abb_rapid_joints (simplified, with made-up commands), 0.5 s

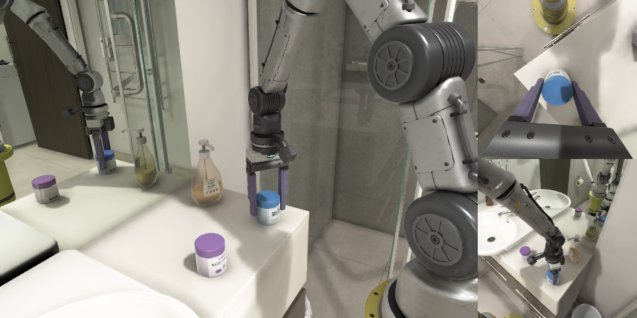R joints 51 27 10 110 0 33 9, 251 -307 33, 0 0 -100, 87 50 0, 56. Camera 166 363 429, 20 -90 -38, -98 -19 -4
MoveAbsJ [50.8,26.6,10.4,110.4,0.4,32.8,8.8], v10, fine, tool0;
g_MoveTo 56.0;

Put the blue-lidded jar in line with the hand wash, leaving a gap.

MoveAbsJ [50.9,25.5,9.6,110.1,0.3,35.0,8.8], v10, fine, tool0;
g_MoveTo 43.3;
